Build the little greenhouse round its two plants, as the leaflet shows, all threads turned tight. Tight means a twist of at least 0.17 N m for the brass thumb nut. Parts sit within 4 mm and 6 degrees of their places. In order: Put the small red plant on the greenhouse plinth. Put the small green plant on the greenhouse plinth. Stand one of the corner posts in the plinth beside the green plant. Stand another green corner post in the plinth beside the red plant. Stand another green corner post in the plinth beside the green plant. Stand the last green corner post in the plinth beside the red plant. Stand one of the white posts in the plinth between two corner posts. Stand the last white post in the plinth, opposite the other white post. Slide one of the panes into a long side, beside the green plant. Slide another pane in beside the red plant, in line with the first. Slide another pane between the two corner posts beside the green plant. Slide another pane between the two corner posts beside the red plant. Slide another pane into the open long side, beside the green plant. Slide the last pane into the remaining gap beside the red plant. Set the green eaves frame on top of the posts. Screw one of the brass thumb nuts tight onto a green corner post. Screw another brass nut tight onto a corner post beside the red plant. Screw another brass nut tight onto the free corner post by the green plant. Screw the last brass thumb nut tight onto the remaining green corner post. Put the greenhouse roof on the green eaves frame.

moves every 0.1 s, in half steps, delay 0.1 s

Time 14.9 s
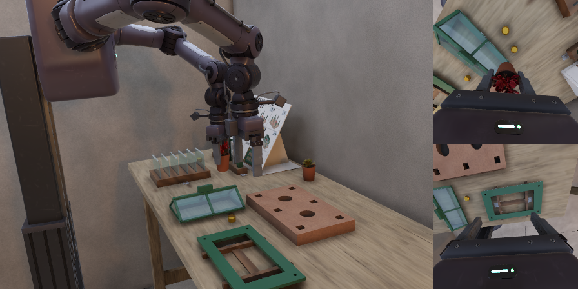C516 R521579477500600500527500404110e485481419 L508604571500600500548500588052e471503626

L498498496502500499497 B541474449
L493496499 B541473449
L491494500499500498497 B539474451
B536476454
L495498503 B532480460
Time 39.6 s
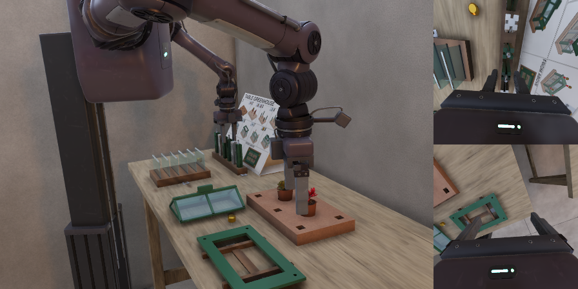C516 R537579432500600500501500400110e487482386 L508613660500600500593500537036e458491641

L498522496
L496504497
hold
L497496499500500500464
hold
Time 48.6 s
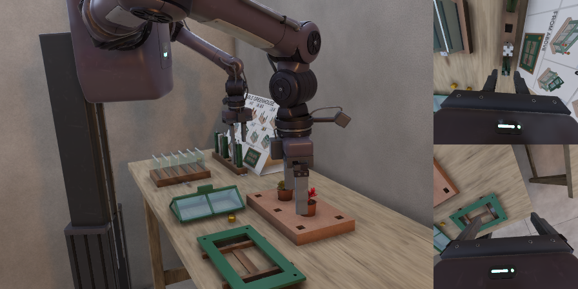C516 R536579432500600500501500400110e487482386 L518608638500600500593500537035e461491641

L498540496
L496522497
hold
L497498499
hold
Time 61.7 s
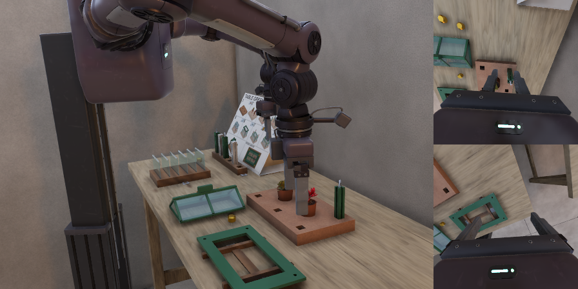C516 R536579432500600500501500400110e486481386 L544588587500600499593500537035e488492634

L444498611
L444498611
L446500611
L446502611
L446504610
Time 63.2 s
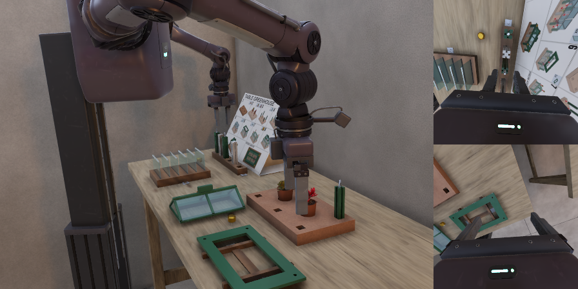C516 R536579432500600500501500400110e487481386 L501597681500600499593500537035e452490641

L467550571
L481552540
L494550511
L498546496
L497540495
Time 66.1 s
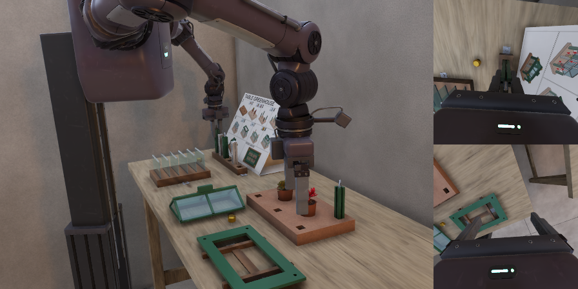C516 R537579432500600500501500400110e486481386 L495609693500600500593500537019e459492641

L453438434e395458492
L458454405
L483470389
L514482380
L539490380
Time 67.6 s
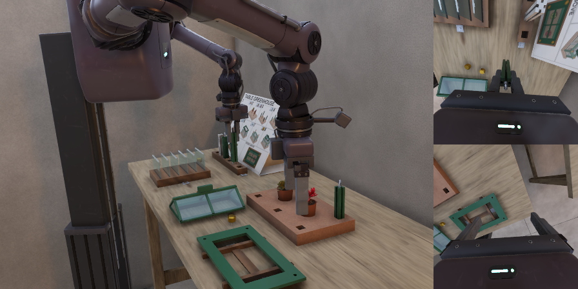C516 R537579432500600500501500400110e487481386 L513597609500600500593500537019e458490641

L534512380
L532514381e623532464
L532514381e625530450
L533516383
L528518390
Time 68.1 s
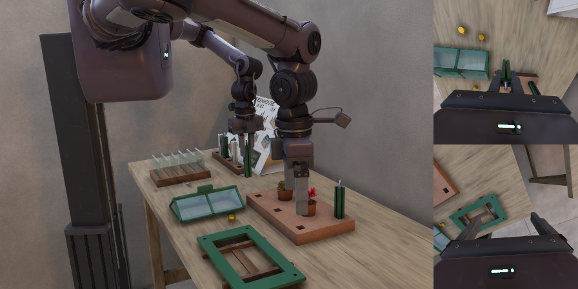C516 R537579432500600500501500400110e486482386 L523601576500600500593500537019e490499633

L520520415
L509520445
L503510474
hold
hold
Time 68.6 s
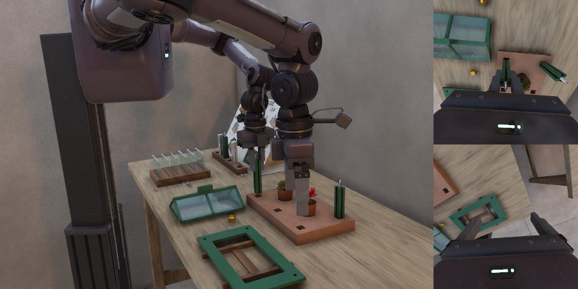C516 R537580432500600500501500400110e486482386 L529606556500600500593500537019e507506620

hold
hold
hold
L499500503
L498502505
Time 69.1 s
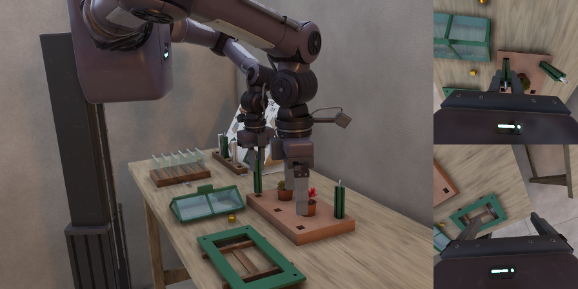C516 R537580432500600500501500400110e486482386 L529606556500600500593500537019e507506620

hold
hold
hold
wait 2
L498504501
L498510501500498500500
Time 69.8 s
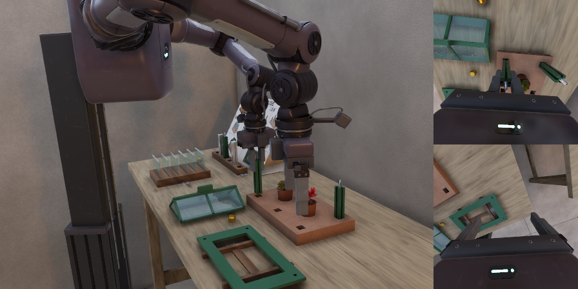C516 R537579432500600500501500400110e486482386 L529607557500600500593500537019e507506620

L498510501
L498510501
L498510501
L498510501
L498510501
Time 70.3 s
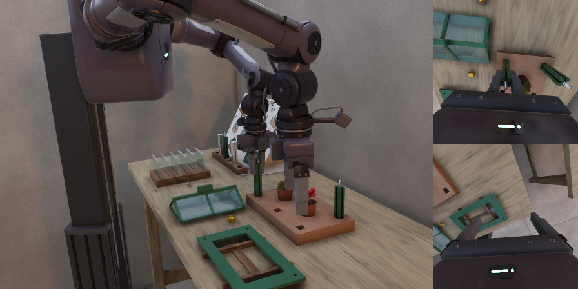C516 R537579432500600500501500400110e486482386 L529610556500600500593500538019e507508619

L498510501
L498510501
L498510501
L498510501
L498508501
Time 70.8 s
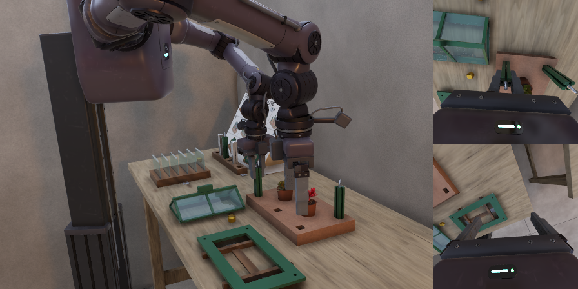C516 R536579432500600500501500400110e486482386 L529613556500600500593500538019e507509619

L498504501
hold
hold
L498500501500500500516
hold
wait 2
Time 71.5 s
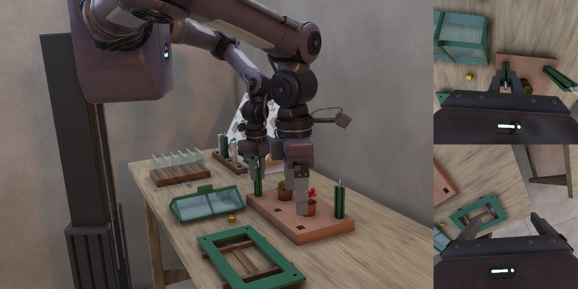C516 R537580432500600500501500400110e486482386 L529614556500600500593500538032e507510618

hold
hold
hold
hold
hold
hold
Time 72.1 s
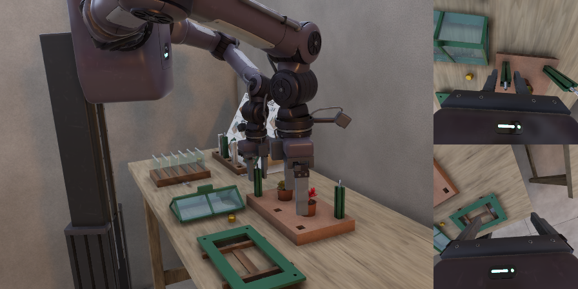C516 R536579432500600500501500400110e486482386 L529614556500600500593500538035e507510618

hold
hold
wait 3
L498476501e505482502
L496452502e502474508
L496434511e491470518
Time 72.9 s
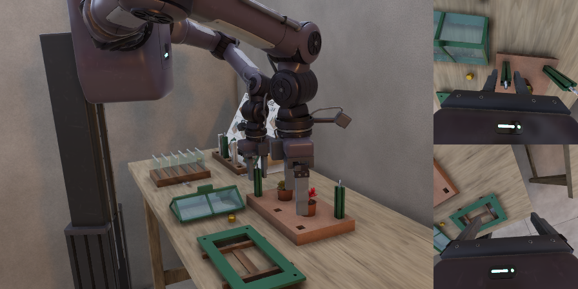C516 R537579432500600500501500400110e486482386 L529610557500600500593500538035e507506620

L492428526
L483432559
L477442593
L475456611
L474470618
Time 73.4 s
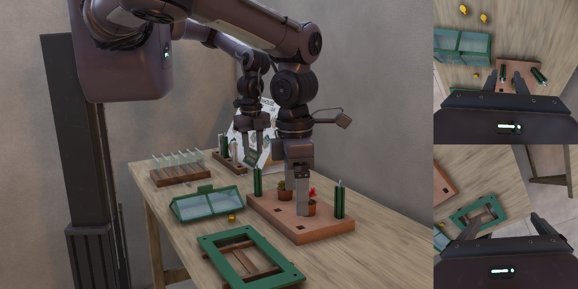C516 R537580432500600500501500400110e486481386 L525593572500600500593500538035e488496634

L475480620
L479484620
L481488619
L479492620502502499500
L479496620
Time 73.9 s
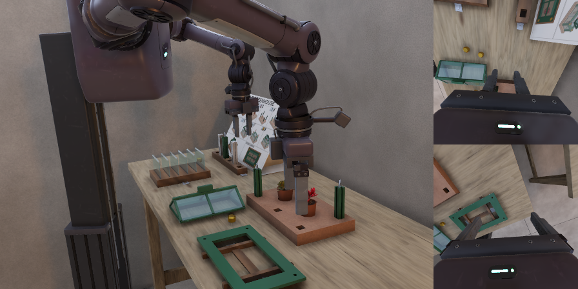C516 R536579432500600500501500400110e486481386 L520588602500600500593500538035e464491641

L477500621e440494499
L477506621500500500500e455498499
L477510619e471498498
L474516618e484498499
L470524616
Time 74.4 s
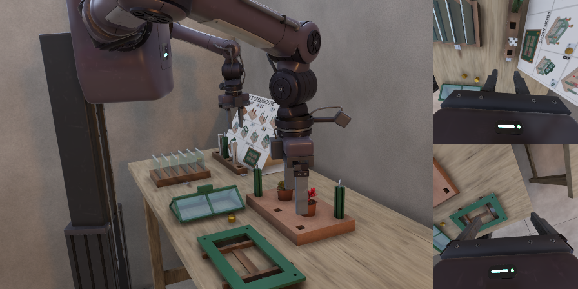C516 R536579432500600500501500400110e487481386 L514590640500600500593500537035e447488640

L469532612
L465540605
L467550589
L472558568
L485558538
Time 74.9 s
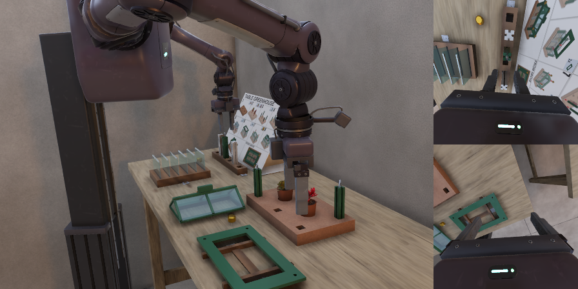C516 R536579432500600500501500400110e487481386 L505602669500600499593500537035e453489641

L494552511
L496546497
L496538495
L498520496
L499504498
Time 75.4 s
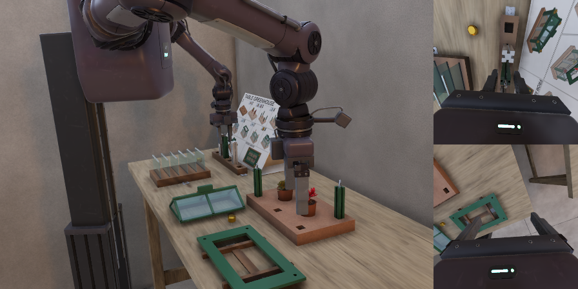C516 R537579432500600500501500400110e486481386 L504615672500600500593500537035e461492641

hold
hold
hold
hold
L498498496
hold
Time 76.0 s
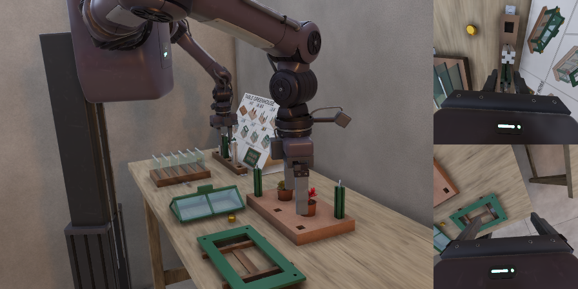C516 R537579432500600500501500400110e487481386 L504616672500600500593500537035e461492641

L498496496
hold
hold
L497498499
L497498499500500500464
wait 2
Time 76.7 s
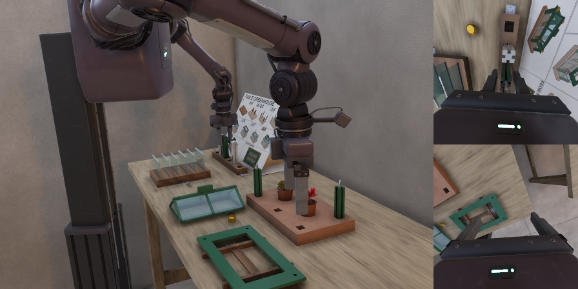C516 R537579432500600500501500400110e487481386 L504615671500600500593500537030e460492641

hold
hold
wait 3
L498476496
L497450495
L494432478
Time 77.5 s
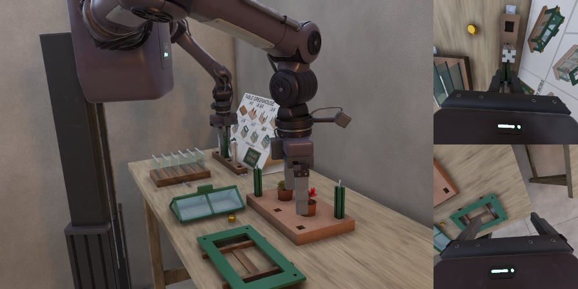C516 R537579432500600500501500400110e486481386 L504612671500600500593500537019e457490641

L492424455e437486497
L490432423e434488491
L491450396e440492491
L491466383
L491476378
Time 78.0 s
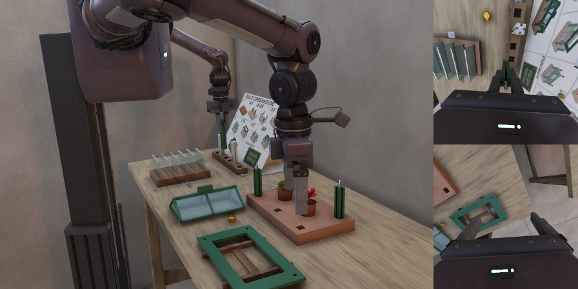C516 R536579432500600500501500400110e486482386 L502595652501600501593499537019e439487639

L493484377
L495488376
L498488375e513512505
L501488376
L506490378
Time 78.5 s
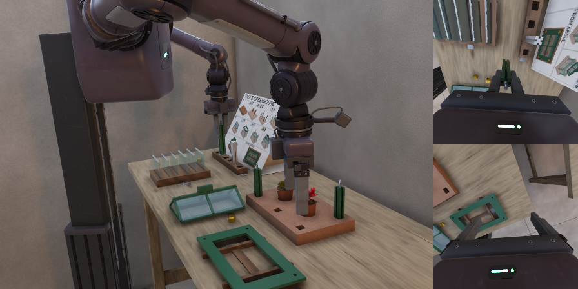C516 R537579432500600500501500400110e487481386 L502591618500600500593499537019e441487639

L508492377
L514494379
L520494378
L523496379
L527500379
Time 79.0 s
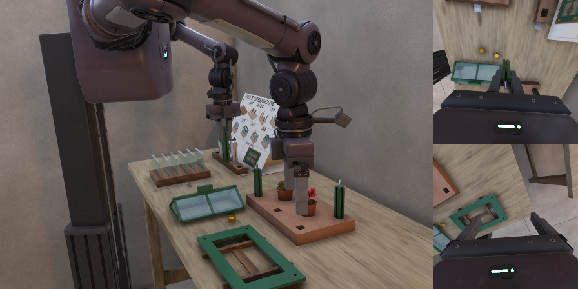C516 R537579432500600500501500400110e487481386 L505590587500600500593500537019e463491641

L532502381e661526444
L538506383e654522423
L543508385e643508404
L547512385e625502395
L554514389e607492384
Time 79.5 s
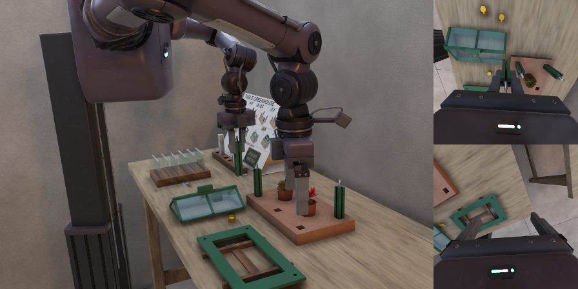C516 R537579432500600500501500400110e486481386 L517592552500600500593500537019e512498617

L556516394e582498388
L559518399e561510394
L561522400e546520396
L564524401e536522397
L565526403e527520392
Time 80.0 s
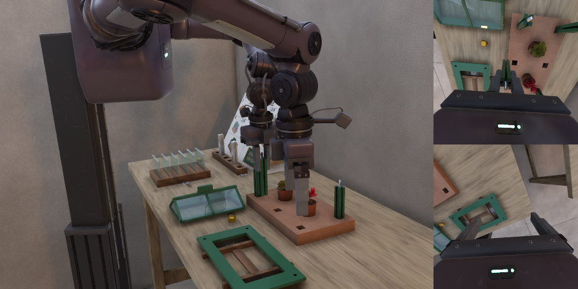C516 R536580432500600500501500400110e486482386 L534598522500600501593500537019e529501586

L566528409
L563528417
L550524437
L533518462
L516510486
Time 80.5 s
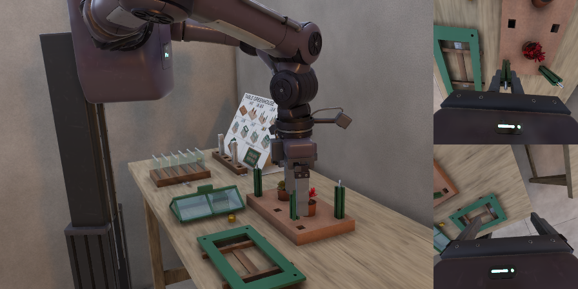C516 R537580432500600500501500400110e486481386 L550605499500600500593500537019e531505563

hold
hold
hold
hold
hold
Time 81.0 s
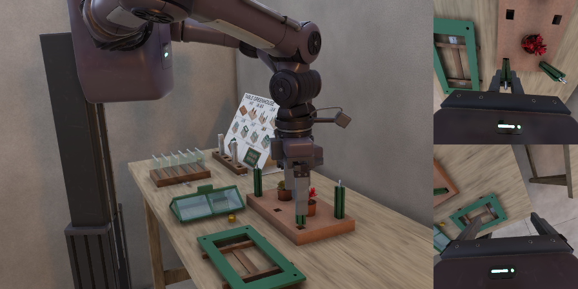C516 R537579432500600500501500400110e486481386 L552606498500600500593500537019e531506562

L497500504
L498500505
L498500505
hold
hold
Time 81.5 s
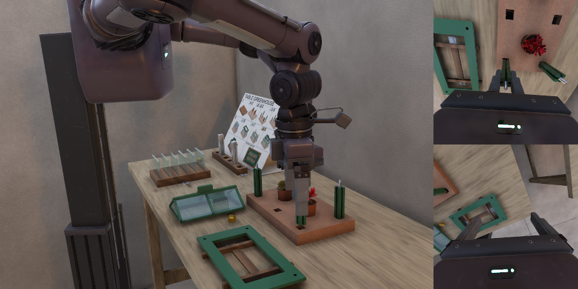C516 R537580432500600500501500400110e486481386 L552606498500600500593500537019e531506562

hold
L496500502
L496506502
L497508504
L499510503
L499510503
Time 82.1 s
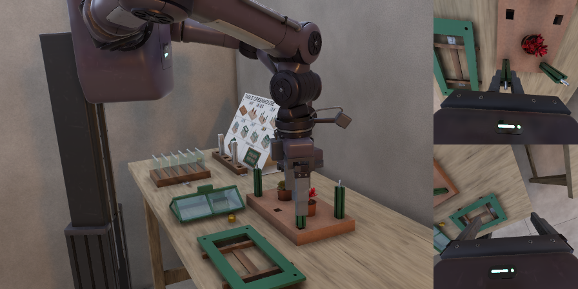C516 R537580432500600500501500400110e486481386 L552608498500600500593500537019e531507562

L496510502
L497508504
L499510503
L499510503
L499510503
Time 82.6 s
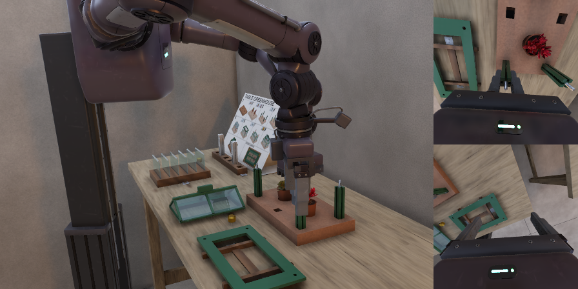C516 R536580432500600500501500400110e486481386 L552612498500600500593500537019e530509561

L499510503
L499510503
L499508503
hold
hold
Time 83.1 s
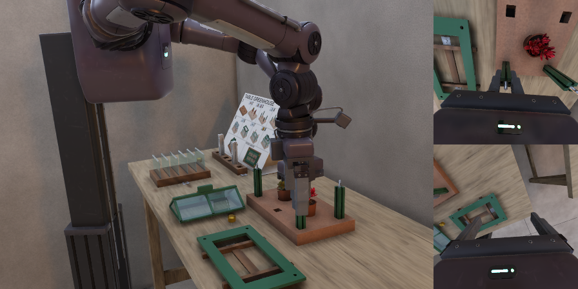C516 R536579432500600500501500400110e486481386 L552614498500600500593500537019e530510560

L497500504499498498516
hold
L499500503502500499500
hold
hold
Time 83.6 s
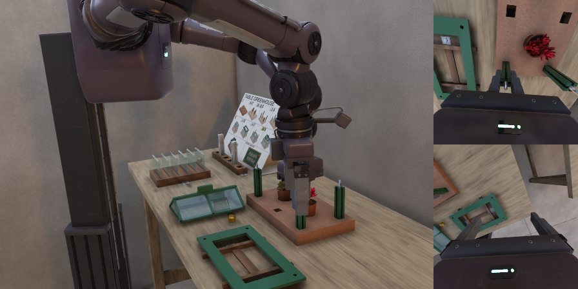C516 R537580432500600500501500400110e486481386 L552614498500600501593500537033e530510560

hold
hold
hold
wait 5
L496476502
L495452504e508474507
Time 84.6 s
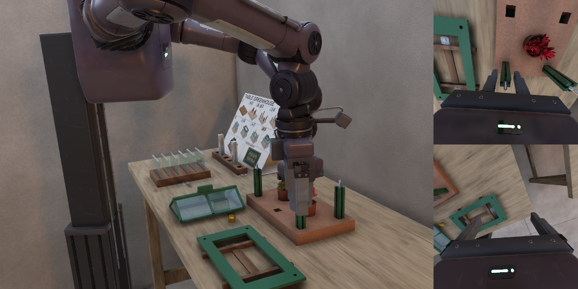C516 R537580432500600500501500400110e486481386 L552614498500600501593499537035e530509561

L494438511e509462520
L490434525
L481440558
L469452590
L465464609
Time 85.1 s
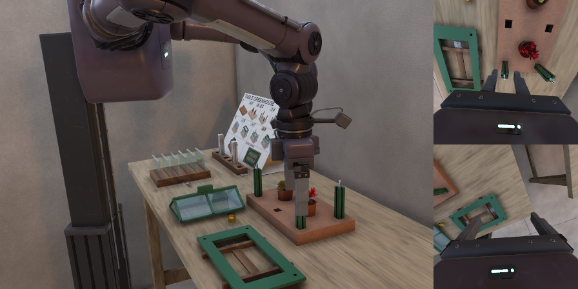C516 R537580432500600500501500400110e486481386 L549597507501600501593499537035e531500577

L464474616e475476611
L465482618e465474609
L469484616
L470486616
L471488617
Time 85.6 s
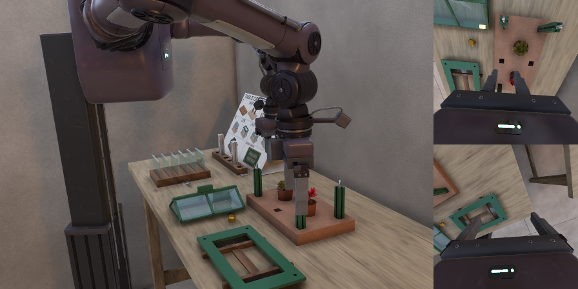C516 R536579432500600500501500400110e486482386 L540591539501600500593499537035e520494608

L473490621
L475490620498500501500e412484586
L473492621e405484576
L473494621
L475494620
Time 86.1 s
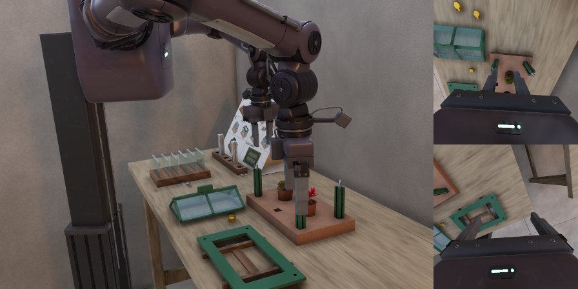C516 R536580432500600500501500400110e486482386 L533589573500600499593500537035e493491632

L475496620
L472500619
L472502619
L471504617
L470508616
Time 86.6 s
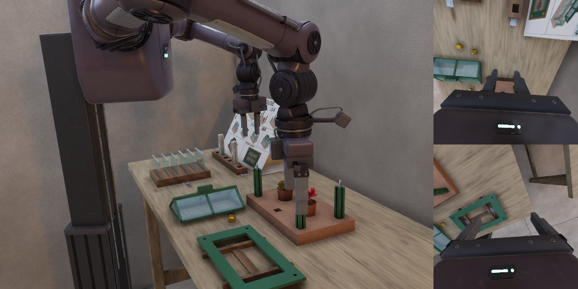C516 R536579432500600500501500400110e486482386 L526589606500600499593500537035e464491641

L468514615
L465520614
L463530610
L463540604e481502498
L467554584e499504498
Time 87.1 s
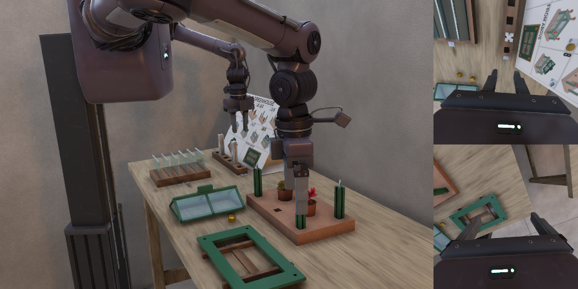C516 R536579432500600500501500400110e486482386 L518594635500600499593500537035e452491641

L474562561e520504500
L484560532502502499500
L495554509
L498546496
L498536496
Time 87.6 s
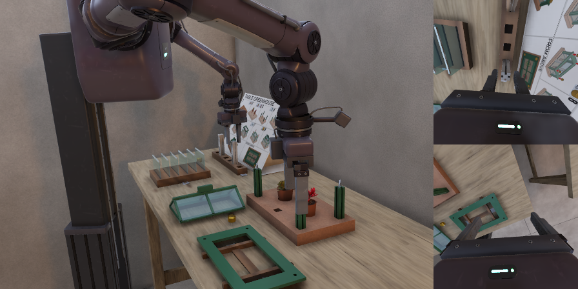C516 R537579432500600500501500400110e487482386 L513612650500600499593500536035e459492641

L496520497
hold
hold
hold
L499498498
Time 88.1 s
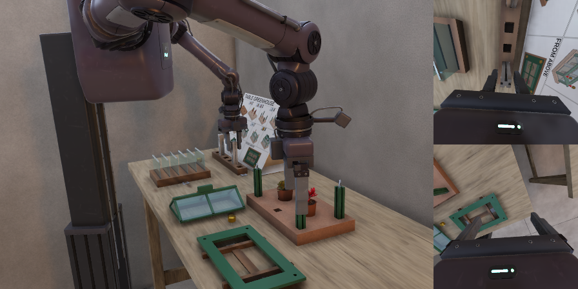C516 R536579432500600500501500400110e486482386 L513616650500600500593500537035e461492641

hold
L498498496
L498498496
L498498496
hold
hold
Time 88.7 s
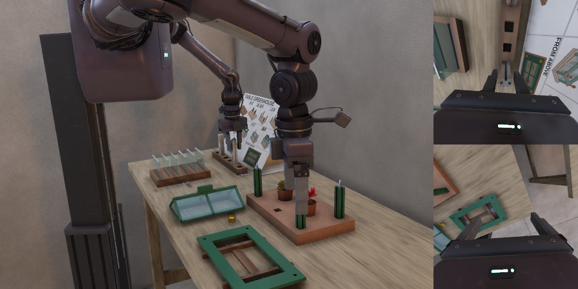C516 R536579432500600500501500400110e486482386 L513616649500600500593500537035e461492641

hold
L499498498500500500464
hold
hold
hold
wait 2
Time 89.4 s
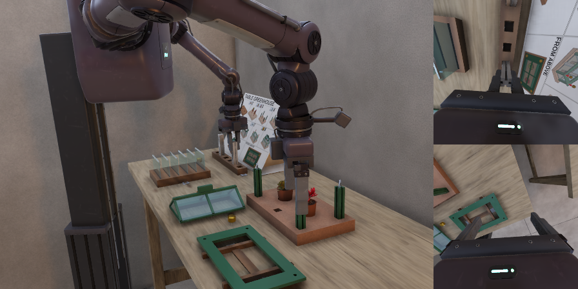C516 R537579432500600500501500400110e486482386 L513616649500600500593500537019e461492641

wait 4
L495496498
hold
hold
hold
L499476498
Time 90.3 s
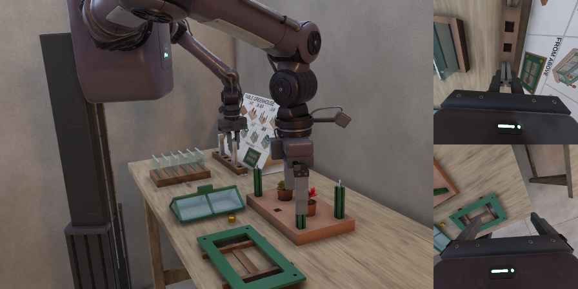C516 R536579432500600500501500400110e486482386 L513615649500600500593500537019e460492641

L500452496
L507432486
L517424470
L537434443
L557450418
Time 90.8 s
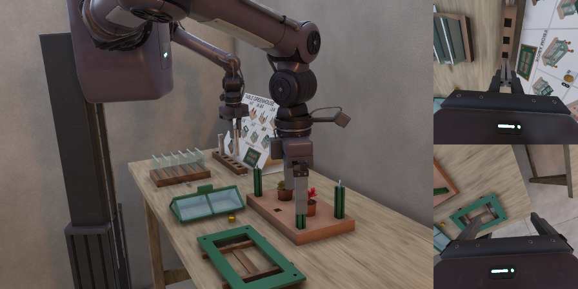C516 R536579432500600500501500400110e486482386 L517599642501600500593500537019e454491641

L568466406
L573480402
L576486402
L576490407
L577492411
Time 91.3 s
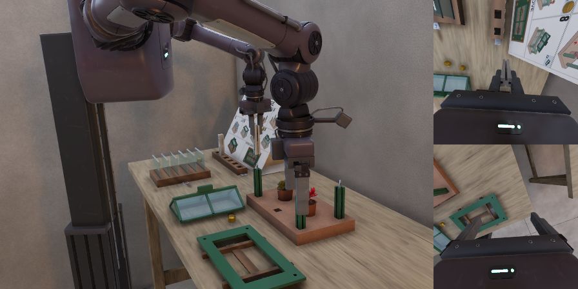C516 R537579432500600500501500400110e486482386 L539593616500600500593500537019e475492639

L580494412e613498462
L582496411
L581496409
L569504401
L556510394
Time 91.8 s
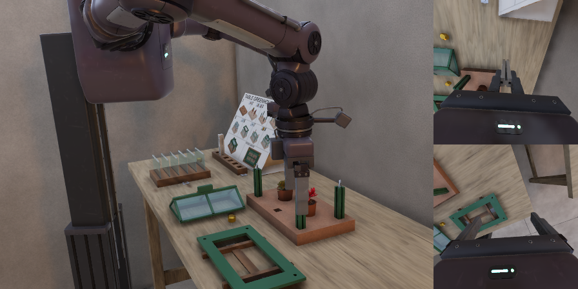C516 R537579432500600500501500400110e486482386 L559593593500600500593500537019e498492629

L540516388
L528518385
L516524384e563520422
L510526385e557518418
L506528387
